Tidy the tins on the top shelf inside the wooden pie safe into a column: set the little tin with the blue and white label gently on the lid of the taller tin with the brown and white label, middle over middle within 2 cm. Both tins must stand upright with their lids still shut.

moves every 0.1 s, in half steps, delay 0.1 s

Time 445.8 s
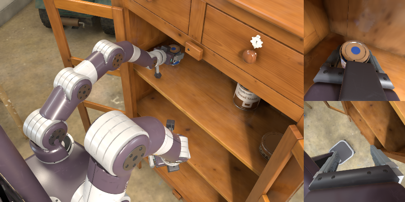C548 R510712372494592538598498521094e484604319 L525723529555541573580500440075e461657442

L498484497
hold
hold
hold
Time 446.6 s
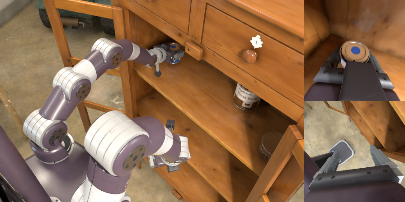C548 R510712372494592538598498521094e484604319 L525720529555541573580500440075e460655442

hold
hold
hold
hold
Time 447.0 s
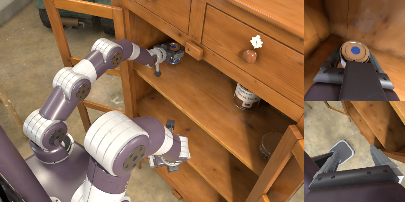C548 R510712372494592538598498521094e484604319 L525720529555541573580500440075e460655442

hold
hold
hold
hold
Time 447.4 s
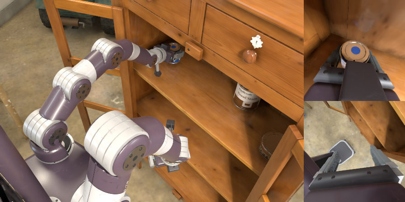C548 R510712372494592538598498521094e484604319 L525720529555541573580500440075e460655442

hold
hold
hold
hold
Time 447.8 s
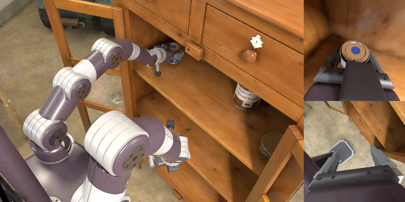C548 R510712372494592538598498521094e484604319 L525720529555541573580500440075e460655442

hold
hold
hold
hold
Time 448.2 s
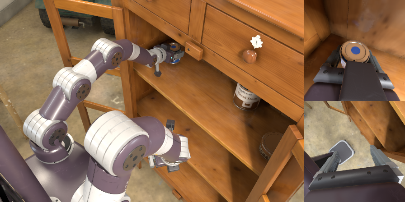C548 R510712372494592538598498521094e484604319 L525720529555541573580500440075e460655442

hold
hold
hold
hold
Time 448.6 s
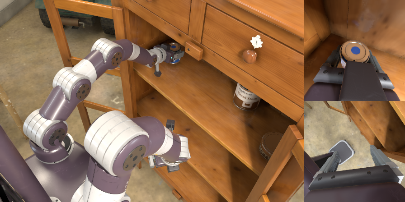C548 R510712372494592538598498521094e484604319 L525720529555541573580500440075e460655442

hold
hold
hold
hold
